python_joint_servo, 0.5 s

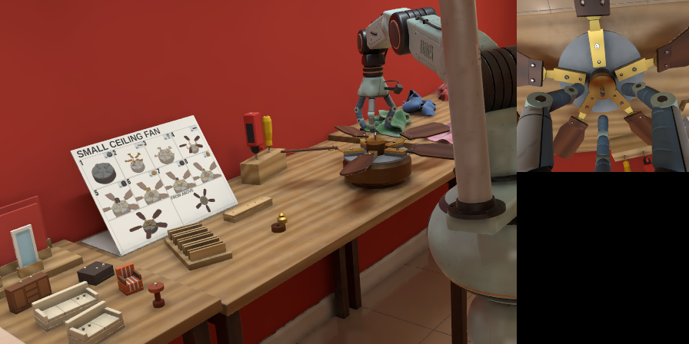R joints 40 69 31 5 77 -96, 540 -445 176, 0 4 -100, 57 82 4, 62, tips 0 -39 147, 34 19 147, -34 20 146. Torso joints 314. Base. Camera -485 1116 617, 67 -68 -29, -73 -67 -11
arm.servo_j([0.696, 1.210, 0.545, 0.090, 1.348, -1.675])
arm.gripper.move(0.062)
arm.move_thumb(0.000, -0.039, 0.147)
arm.move_index(0.034, 0.019, 0.147)
arm.move_middle(-0.034, 0.020, 0.146)
torso.move(0.314)
base.move(0.000, 0.000, 0.000)

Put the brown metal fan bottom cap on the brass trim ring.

arm.servo_j([0.662, 1.174, 0.597, 0.079, 1.332, -1.649])
arm.gripper.move(0.051)
arm.move_thumb(0.000, -0.033, 0.146)
arm.move_index(0.027, 0.015, 0.146)
arm.move_middle(-0.027, 0.015, 0.145)
